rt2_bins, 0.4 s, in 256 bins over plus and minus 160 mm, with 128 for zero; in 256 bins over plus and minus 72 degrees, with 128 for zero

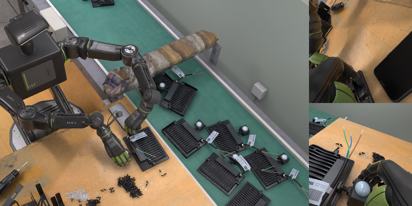R 660 149 775, 17 32 -93, 98 -14 13, 64, tips 15 7 125, 21 86 126, 4 86 125, -12 88 122, -27 89 109. L 576 253 775, 18 -1 -98, 9 100 1, 18, tips 15 -24 124, 15 -69 126, 7 -44 74, -10 -40 66, -21 -39 60. Camera 1385 -316 2331, -46 39 -80, 58 81 6

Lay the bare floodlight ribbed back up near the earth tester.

0 128 128 128 128 128 128 111 128 132 128 128 123 128 128 121 128 128 122 128 127 121 128 128 128 128 128 128 128 240 128 121 128 129 138 127 128 128 128 128 128 128 128 128 128
